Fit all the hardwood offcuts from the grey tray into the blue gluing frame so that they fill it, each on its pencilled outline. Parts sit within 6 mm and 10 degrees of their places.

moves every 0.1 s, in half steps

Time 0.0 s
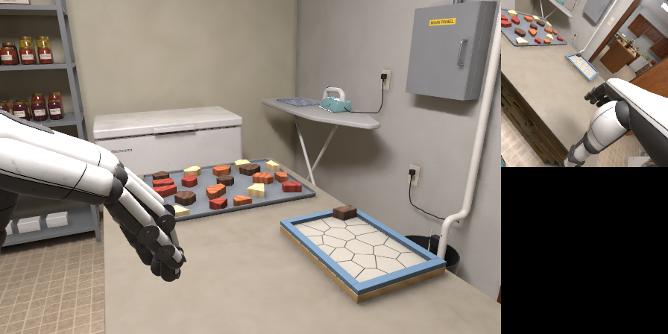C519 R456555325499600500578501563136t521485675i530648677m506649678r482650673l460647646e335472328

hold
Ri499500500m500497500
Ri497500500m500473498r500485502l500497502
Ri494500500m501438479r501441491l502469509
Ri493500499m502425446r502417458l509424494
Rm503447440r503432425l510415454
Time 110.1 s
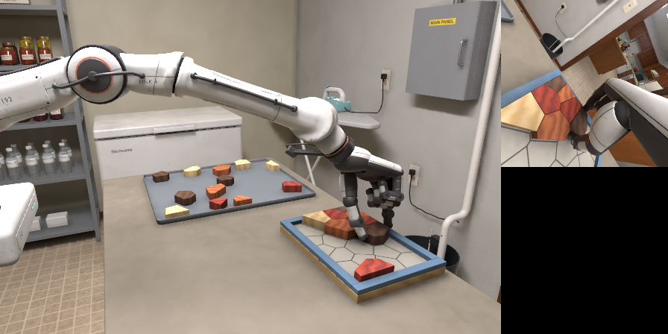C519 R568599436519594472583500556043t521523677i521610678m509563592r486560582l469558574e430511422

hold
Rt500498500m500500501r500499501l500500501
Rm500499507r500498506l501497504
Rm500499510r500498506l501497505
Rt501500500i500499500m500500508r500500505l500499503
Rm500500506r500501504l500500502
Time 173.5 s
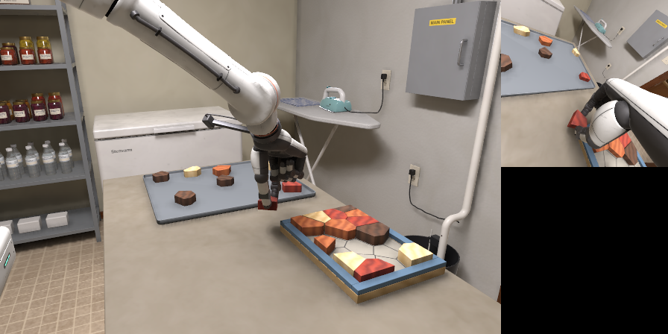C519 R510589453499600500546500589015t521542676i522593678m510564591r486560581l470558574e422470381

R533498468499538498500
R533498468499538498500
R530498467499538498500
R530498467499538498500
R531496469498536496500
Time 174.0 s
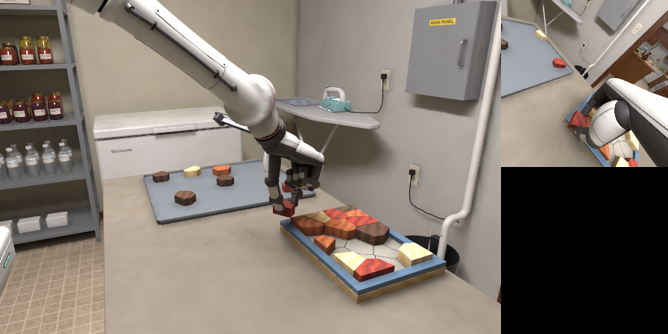C519 R520589445499600501575500566015t521542676i522593678m510564591r486560581l470558574e420468380

R527498471496534497500
R526500472497534499500
R527500474497532499500
R527502474496532497500
R527504471496532497500
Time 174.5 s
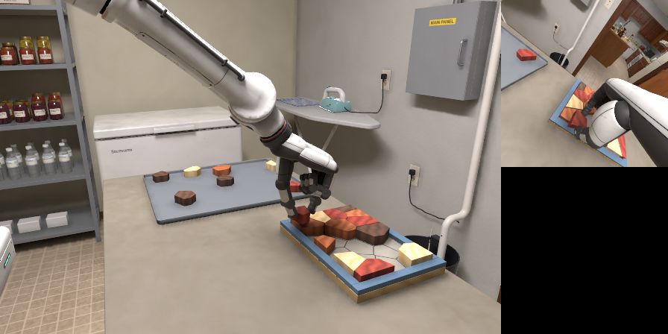C519 R527589437499600500592501539015t521542676i522593678m510564591r486560581l470558574e421469380

R527504471497532499500
R527504474497530499500
R522506478496526497500
R516506484498518496500
R510502490498512496500
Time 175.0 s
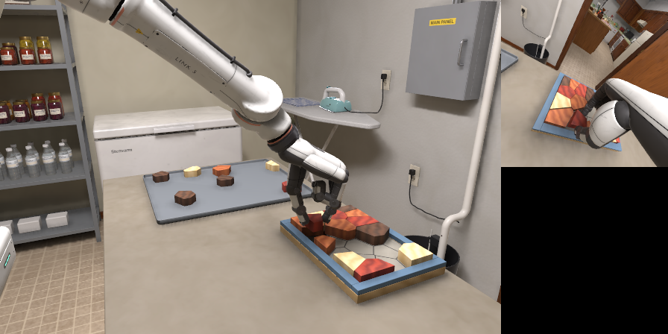C519 R533591432500600500599500517015t521542676i522593678m510564591r486560581l470558574e423471382

R503500494497506499500
hold
Rt501506499i500493498m500500499l500501499
hold
hold
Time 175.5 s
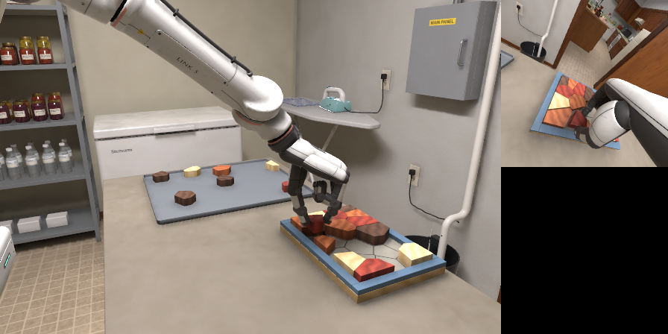C519 R534591432500600499599500515015t521542677i521592678m510564591r486560581l469559573e423471382

hold
hold
hold
hold
hold
hold
hold
R499498498
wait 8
R497500499
hold
hold
hold
R499504498502500499500
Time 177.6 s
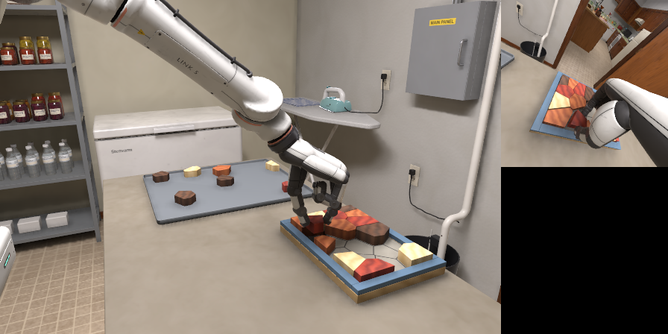C519 R534592432500600499599500516015t522542677i521592678m510564591r486560581l469559573e423472382

R498508496504498498500
R498510496
R499508498
R498510501
R498512501
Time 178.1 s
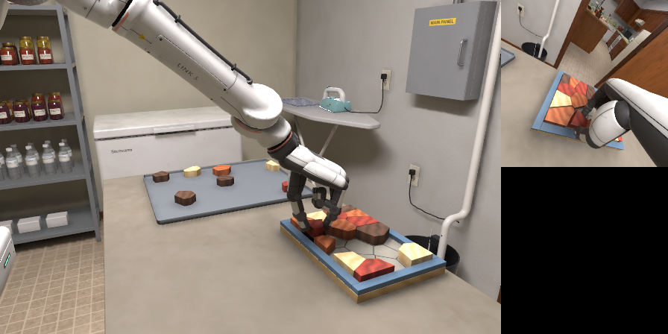C519 R534595432500600500599500516015t522542677i521592678m510564591r486560581l469559573e424472382

R499514498
R498514496
R498510496
R498508496
hold
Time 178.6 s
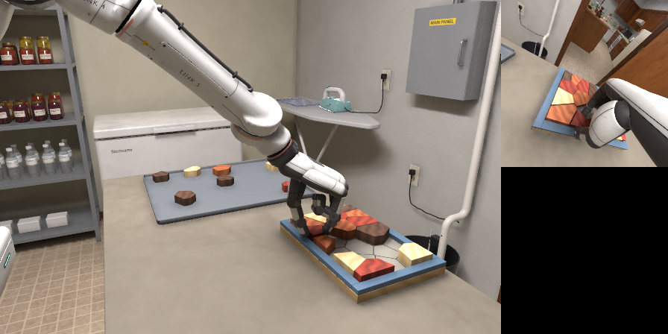C519 R533599431500600500599500516015t522542677i521592678m510564591r486560581l469559573e426474383

R499502498
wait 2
Rt500505499i501495499
Rt500502500i500498500
Rt500499500i500501500
Rt500498500i500501500
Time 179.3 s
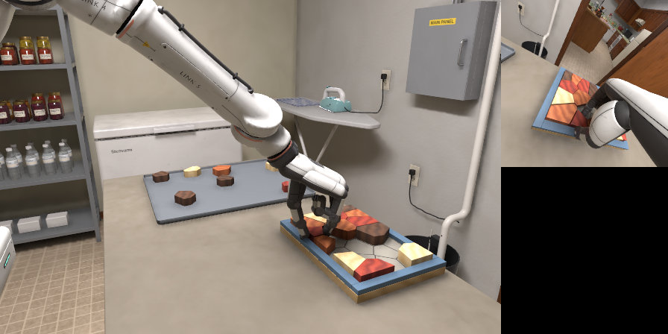C519 R533599431500600500599500516016t521542677i521593678m510564591r486560581l469559573e426474383

Rt500497500i500501500
Ri500501500
hold
Rt500498500
Ri500499499
Rt500497500
hold
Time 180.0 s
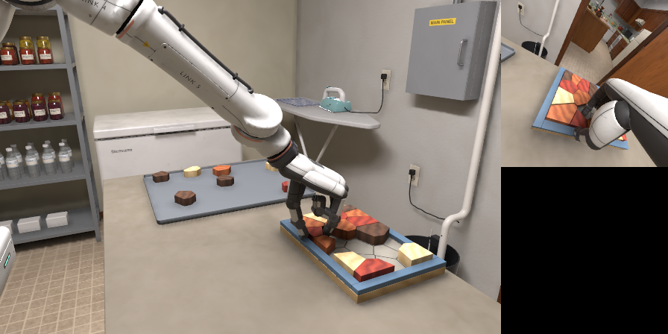C519 R533599431500600500599500516018t521539676i521594677m510564591r486560581l469559573e426474383

Rr501500500l499500500
Ri500500501
hold
R499492498t501499501r499500500l501500500
R499484498
R499476498m500500503r499499503l501498503
R496472500t500499500i500502500m499501506r500498506l501499504
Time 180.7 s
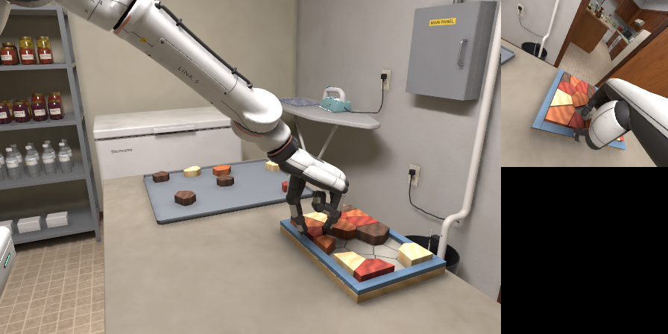C519 R533596431501600500599499516020t522537677i521594678m510564592r486559583l469558575e425473382

R489476513500498500500t499493500i500508500m499498509r500499505l501498507
R481480531500494500500m499500506
R469486551500490500500m500500503r500500503l500500504
R459488566500486500500m500500503l500500502
R449494578498484501500m500500503r500500503l500500502
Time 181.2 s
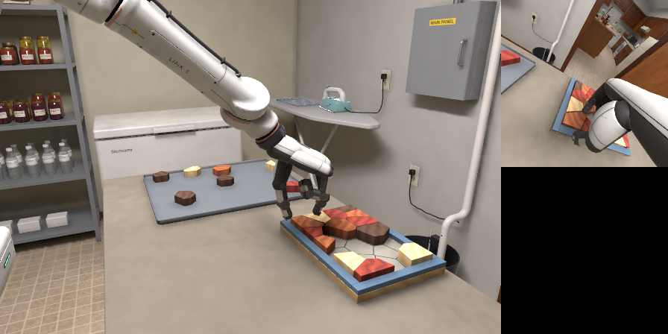C519 R526592444501600500597499525031t521531677i521602678m509563601r486558589l469557582e421471385

R447494586500484500500m500500503r500500503
R445496590501484502500m500500503r500500503l501499502
R444498593501482502500
R445500590501482502500m500500502r500499502
R445498590503482501500m500500502
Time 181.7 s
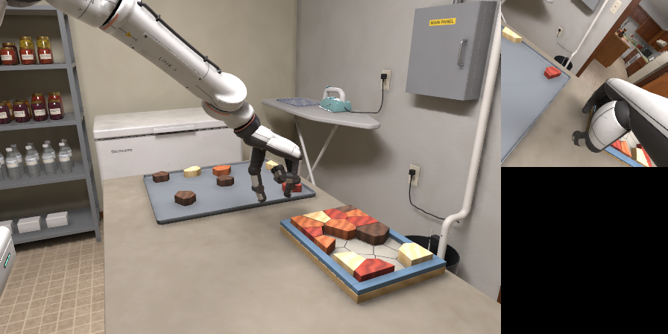C519 R511591469500600499592500540031t521530677i521603678m509562604r486558593l470556584e416472393

R445498587503482501500
R445496590500482500500
R446498589500482500500
R446498592503482501500
R446498589503482501500
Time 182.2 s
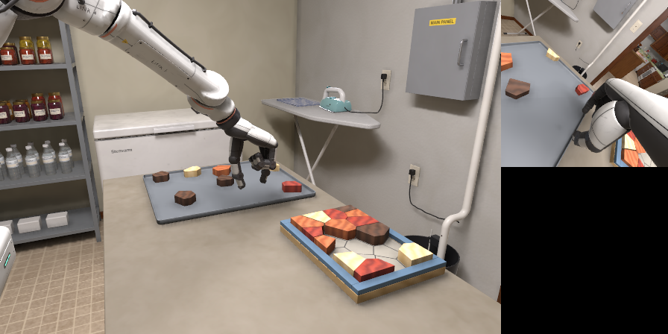C519 R497591494500600499584500555031t521530677i521603678m509562605r486557593l470556584e412476403

R445498587503482501500
R445500587503482501500
R445504590503482501500
R446508589502484499500
R446512589502484499500
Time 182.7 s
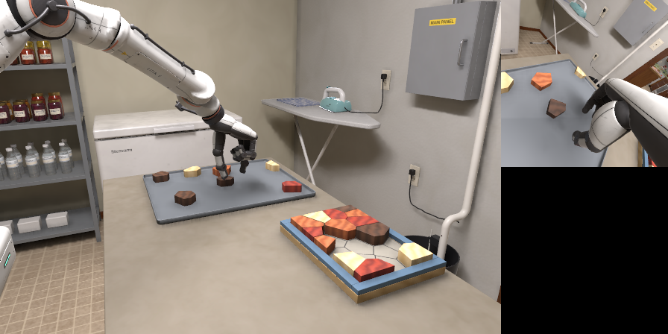C519 R482593520500600499573501568031t521530677i521603678m509562605r486557593l470556584e409484414

R453514576503484501500
R462514560503486501500
R475512541503492501500
R481508529503494501500
R492502511
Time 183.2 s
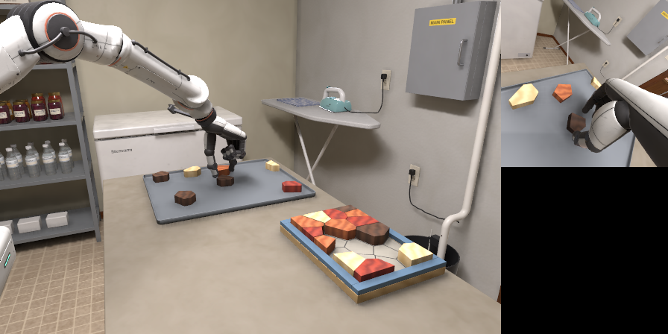C519 R474597533500600499566501575031t521530677i521603678m509562605r486557593l470556584e408493422

R498498501
hold
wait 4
R501496497
hold
hold
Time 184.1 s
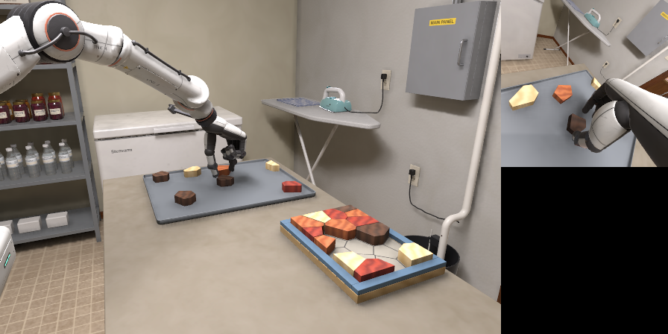C519 R474597533500600499567501575031t521530677i521603678m509562605r486557593l470556584e408493422

hold
R498502496
R498508496
R501516497
R501520497
R498520496
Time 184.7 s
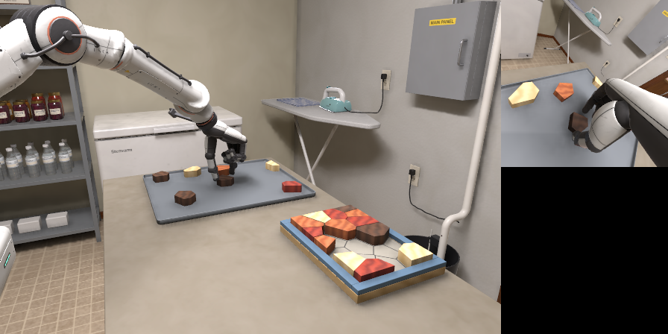C519 R474601533500600499566501575031t521530677i521603678m509562605r486557593l470556584e408495423

R498514496t500505500i500496500
R499508498t500507500i500494500
R499504498i500494500
Rt500501500i500494500
Rt500504499i500496499m500500499
Rt501507498i501493498m500499495r500500496l501500497
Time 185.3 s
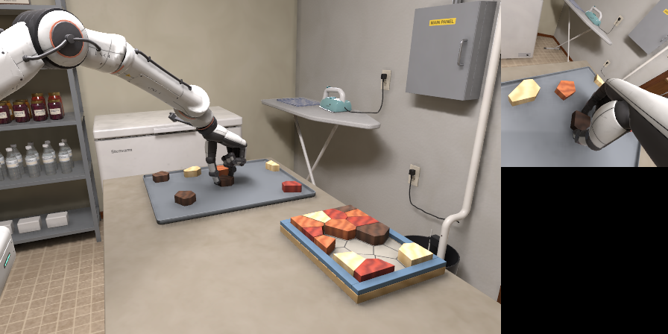C519 R474603533500600499567501575024t521534677i522598679m509562605r486557593l470556584e409496423

Rt501508498l501501496
Rt501509499i501493499m500500495r500500496
Ri500493499m500500495r500500496l501501497
R499496498r500500496l500501497
R499488498t500507498m500500496r500501496l500501497
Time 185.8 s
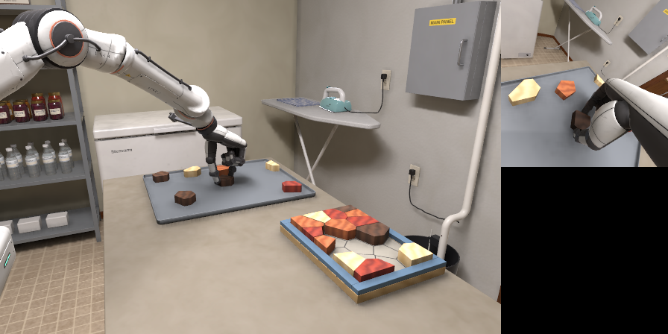C519 R474603533500600499567501575022t521536677i521598678m509562597r486557587l470557578e409496423

R499478498i501492498m500501496r500501496l500501497
R500466496
R501460493m500501498r499501498l500501498
R511456483500504500500
R520456466500510500500t501508499r499502499
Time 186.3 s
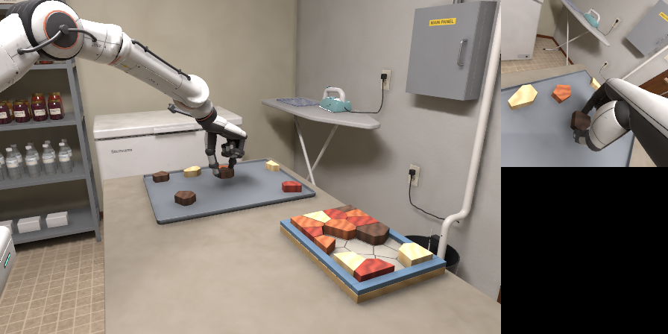C519 R475595532500600499567500574023t521536677i522597678m509563593r486559583l469559575e408491421

R535464447500516500500
R543472433499518498500
R551482419498522501500
R558488411498526501500
R561496407497526499500
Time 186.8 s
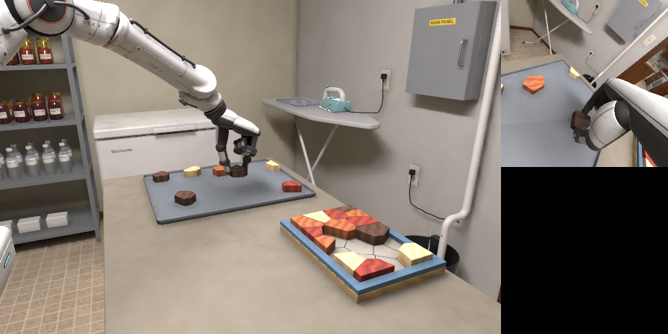C519 R486589516500600500579500562023t521536677i522597678m509563592r485560582l469559575e410482412

R561498407499526498500
R561498407499526498500
R561498407497526499500
R561498407497526499500
R561498407498528501500
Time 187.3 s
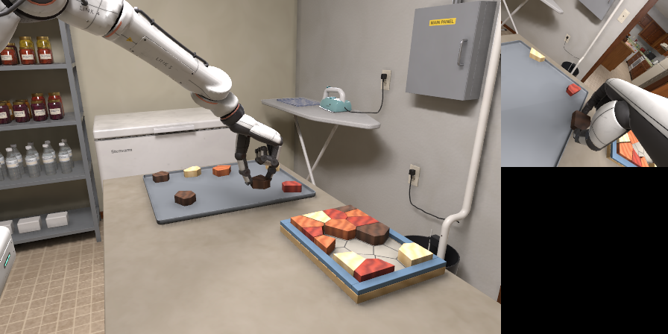C519 R503589491500600500591500541023t521536677i522597678m509563592r485560582l469559575e413476403

R561498404498528501500
R562498406497526499500
R561498407497526499500
R561498404499528498500
R561498407499526498500
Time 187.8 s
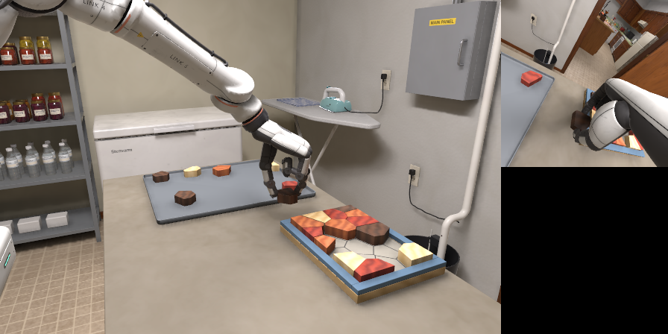C519 R522589463499600500599501513023t521536677i522597678m509563592r485560582l469559575e419475395

R559498408497526499500
R561498407497526499500
R561500407497526499500
R562500409499526498500
R562500409499526498500
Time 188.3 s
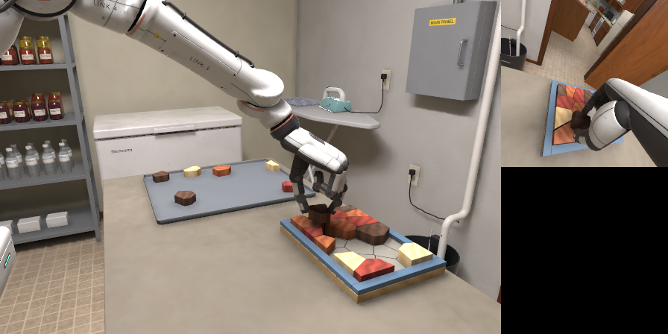C519 R538589438499600500599501489023t521536677i522597678m509563592r485560582l469559575e426477389

R559502408499528498500
R559506408499528498500
R552506421497522499500
R542506436497518499500
R529506454498514496500
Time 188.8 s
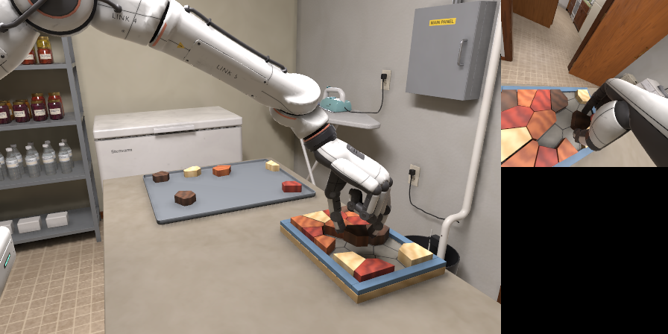C519 R553591416499600500594501467023t521536677i521597678m509563592r485560582l469559575e434483384

R519504471498508496500
R508500486
hold
hold
hold
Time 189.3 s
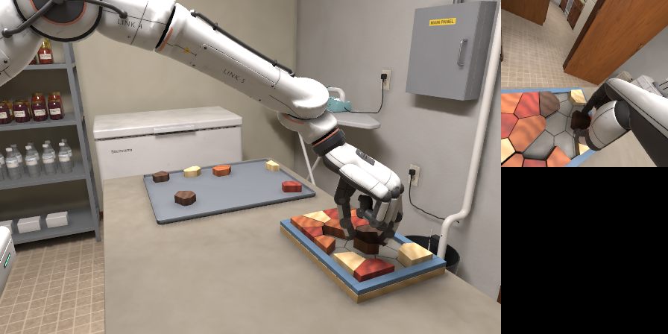C519 R556592413500600499593500464023t521536677i521597678m509563592r485560582l469559575e436485383

hold
hold
R497498499
hold
R497498499
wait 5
R499502498501502502500
R499508498502502504500
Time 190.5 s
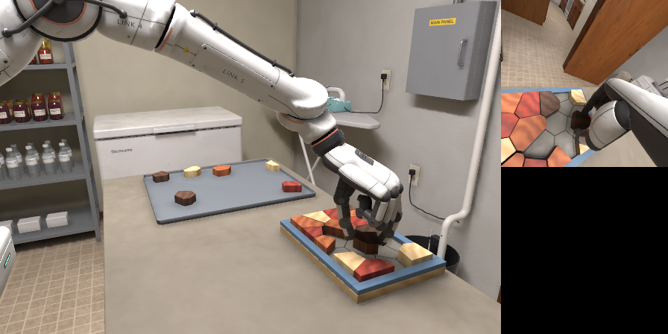C519 R556592413500600499593500464023t521536677i521597678m509563592r485560582l469559575e436485383

R499516498
R499520498
R497522499
R497520499
R498514496
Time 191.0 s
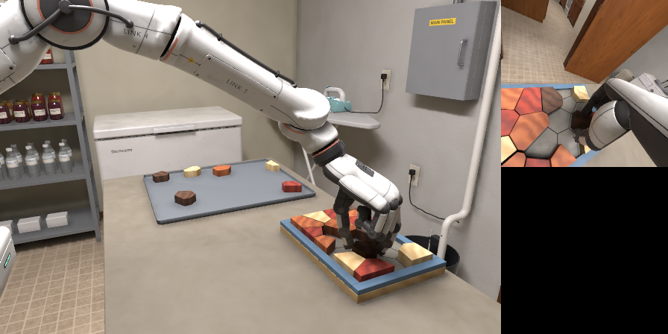C519 R555598413498600500593501463023t521536677i521597678m509563592r485560582l469559575e437488384

R500510496
R500506496
R498502496
hold
hold
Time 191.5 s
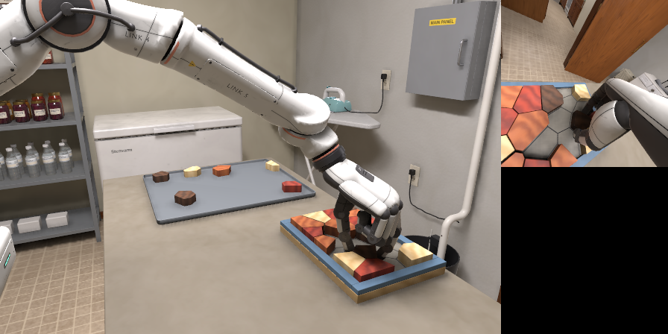C519 R556599412499600500593501463024t521535677i521598678m509563592r485560582l469559575e438488384

hold
Rt500504499i500496499
Rt499500500i500499500
Rt500499500i500501500
Rt500498500i500502500
Rt500498500i500502500
hold
Rt500498500m500500502r500499502l500499502
Rt500499500m500499507l501498505
Rm500500508r500499503l500499504
Rm500499508r500500503l500500504
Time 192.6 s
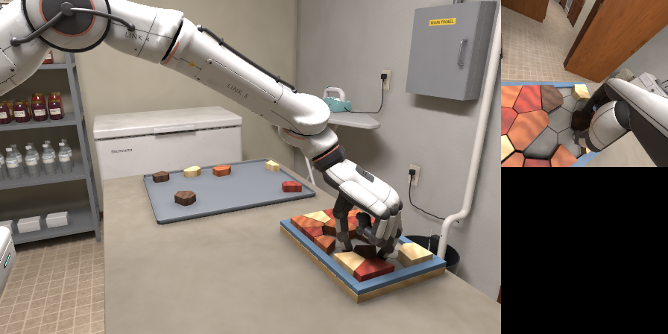C519 R556600412498600500593501463028t521532677i521600678m509562599r485559585l469557578e438488384

Rr500500503l500500502
R499494498m499500503r500500503l501500502
R497486499t501501500m499500503r500500503l501500502
R497478499r500500503l501500502
R497472499r500500503l500499502
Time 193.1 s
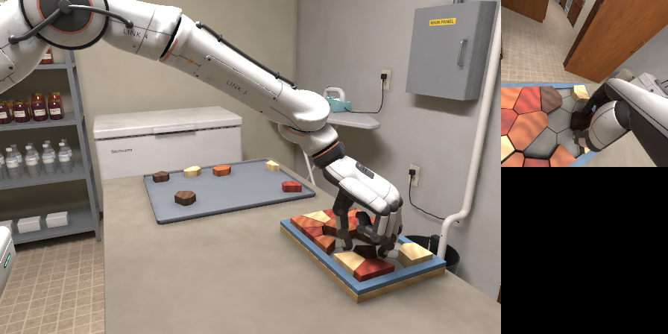C519 R555597412499600500593501463027t521532677i522601678m508561605r486559590l469557582e437487383

R492470507500498500500t500495500i500505500
R482474521500496500500t500490500i500509500r500499502l501499501
R467482539501492502500l501499501
R457488554503490501500r500499502
R444490568502488499500
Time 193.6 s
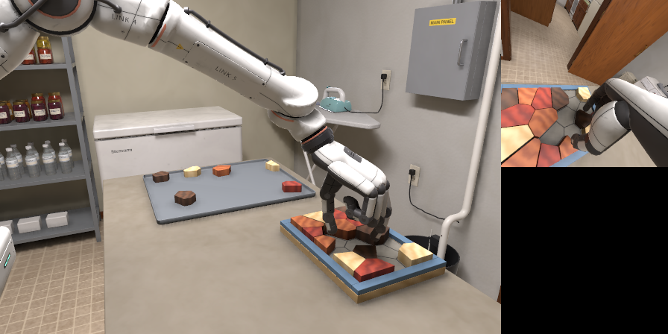C519 R549592420498600501595502468041t521523677i522610678m508561606r486558593l470556584e432482385

R436494579502486499500
R430496584504484500500
R430498584504484500500
R432498583503484501500
R432498583503484501500
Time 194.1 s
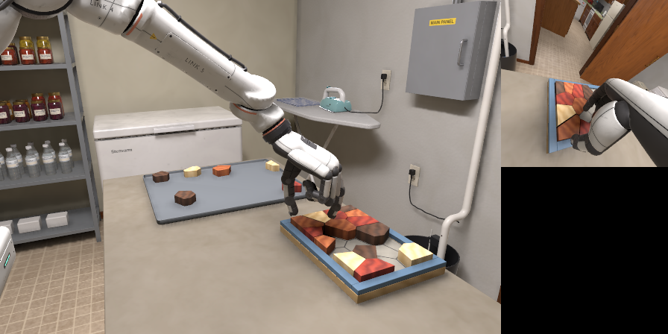C519 R531591443500600502598501482042t521523677i522610678m508561606r486557594l469555584e423476391

R431498586505484502500
R431498586505486502500
R432500583503486501500
R432498583504484500500
R432498583505484502500
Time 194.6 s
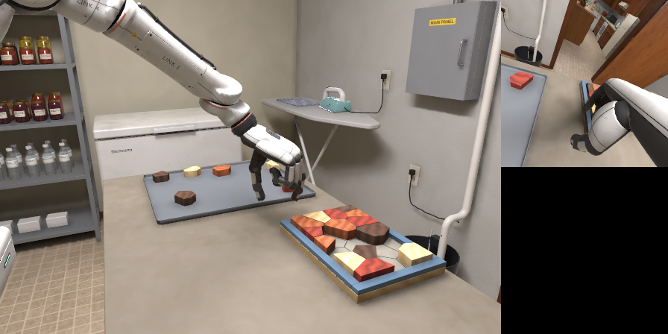C519 R513591467500600505600500496042t521523677i522610678m508561606r486557594l469555584e415474398

R432498583505484502500
R431498586504484503500
R430498584504484503500
R432498583504484500500
R434498582504484500500
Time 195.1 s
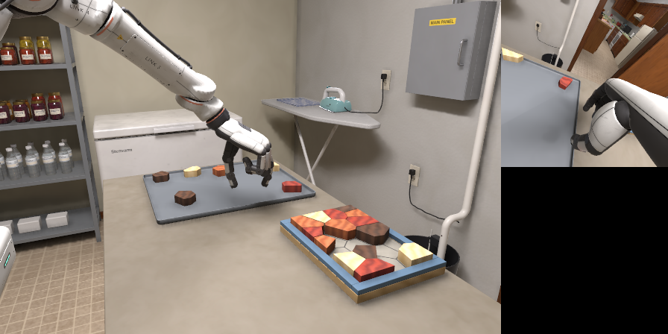C519 R494591491499600508599501510042t521523677i522610678m508561606r486557594l469555584e408475406

R432498583505484502500
R434498582505484502500
R435496584505484502500
R432496583505484502500
R430498584505484502500
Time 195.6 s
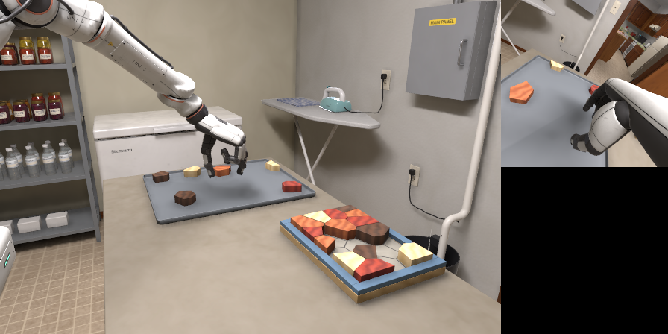C519 R476591515496599510597501525042t521523677i522610678m508561606r486557594l469555584e402479414

R434498582505484502500
R433500585505484502500
R434502582504484500500
R432506583504484500500
R433510585505484502500
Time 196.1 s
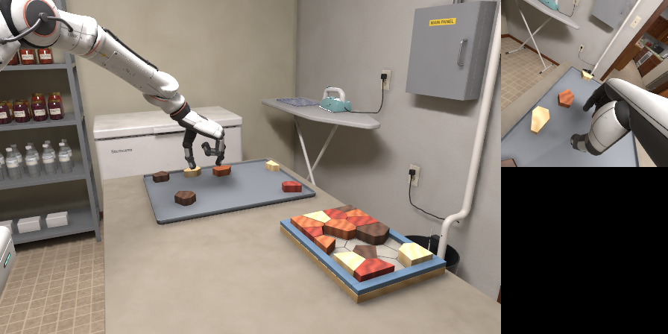C519 R458593538494599512592501539042t521523677i522610678m508561606r486557594l469555584e397488424

R438512578505486502500
R449514565504488503500
R461514549504490503500
R474510532504494500500
R485506518504496500500
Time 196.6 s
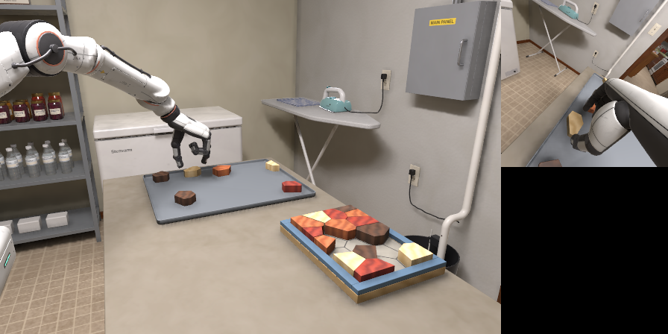C519 R445597555492599513587501549042t521523677i522610678m508561606r486557594l469555584e394500432

hold
hold
hold
hold
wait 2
R500496496
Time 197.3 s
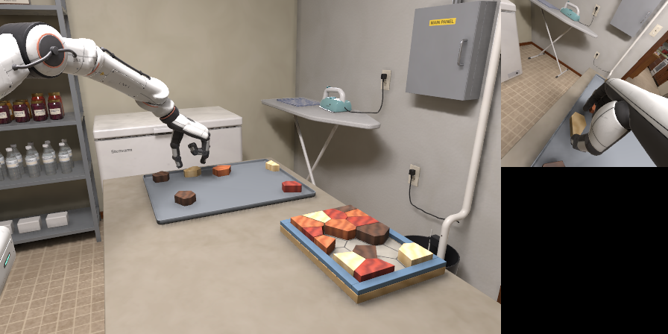C519 R444597556491599514587501550042t521523677i522610678m508561606r486557594l469555584e393500432

hold
hold
hold
R500502496
R500506496
R501514497
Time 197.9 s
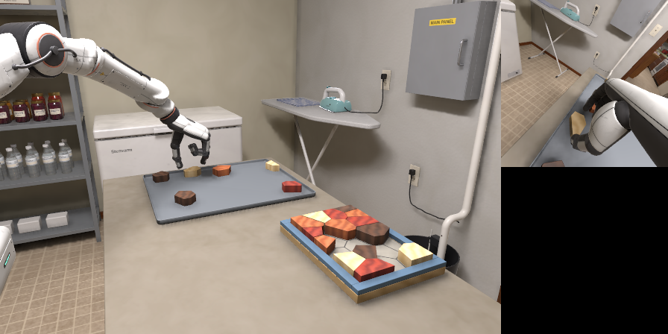C519 R444598556491599514587501550042t521523677i522610678m508561606r486557594l469555584e394500432

R499520498
R498522496
R498516496t500505500i500497500
R499508498t500507500i500495500
Rt500507500i500495500
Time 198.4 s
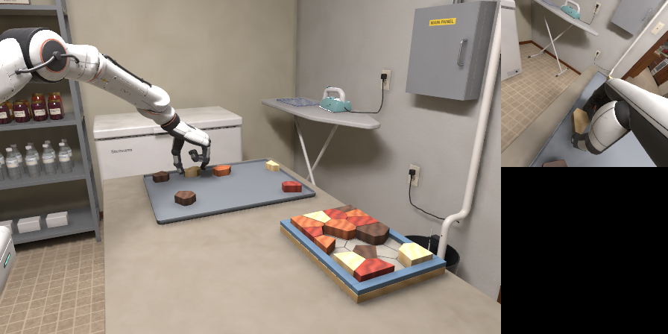C519 R444603556491599514587501550038t521525677i522609678m508561606r486557594l469555584e394503433

Rt500501500i500499500
Rt500504499i500496499m500500499r500500499l501500499
Rt500507499i500493499m501499495r500500496l501501496
hold
Rm500500495r500500496l501501496
Rm500500495r500500496l501501497
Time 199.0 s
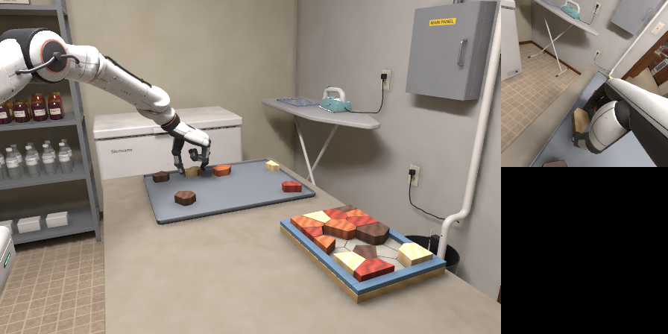C519 R444603556491599514587501550034t521528677i521607678m509561599r486557589l470557580e394503433

Rr500501496l500501497
R498488496m500500496r500501496l500501497
R498478496m500501496r500501496l500501497
R499466498
R502460495m500501498r500501497l500501498
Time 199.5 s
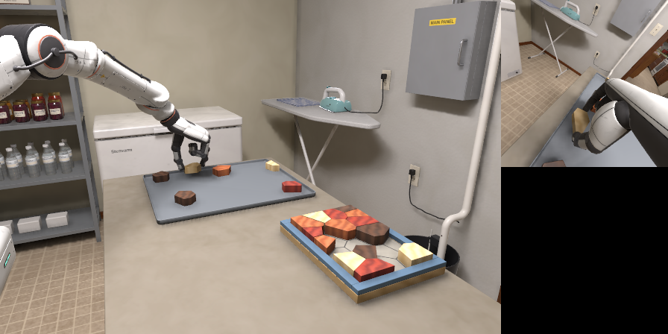C519 R444599556491599514587500550035t521528677i521607678m509562593r486558583l469558575e394501433

R511456483m500502498r499502498
R522456465
R536462446
R546472431
R558482418500502500500
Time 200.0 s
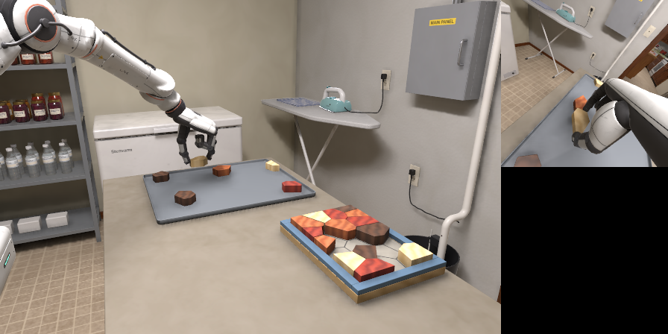C519 R453590543492599514587500550036t521528677i521607678m509564591r485560582l469559574e396489425

R563488411
R563494408498502501500
R564496405
R564496405
R563498408498502501500
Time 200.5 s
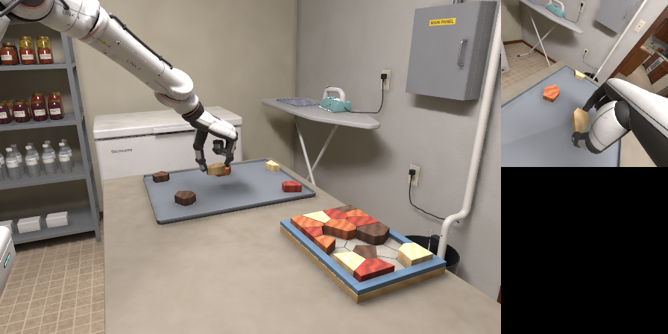C519 R471589519492599514587500548036t521528677i521607678m509564591r485560582l469559574e402477412

R565498407
R565498407
R563498408500502500500
R563498408
R566496404
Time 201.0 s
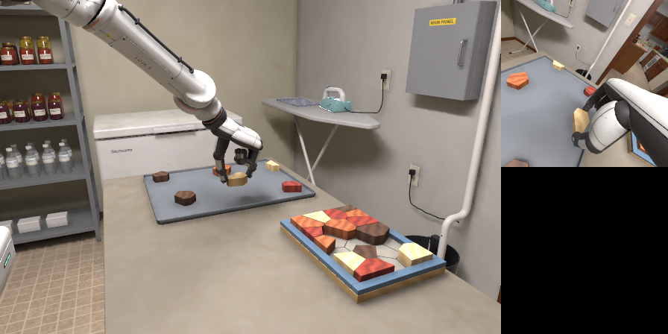C519 R489589494491599515588501547036t521528677i521607678m509564591r485560582l469559574e408471400

R564498405498502501500
R565498407
R565498407
R563498408499502498500
R563498408
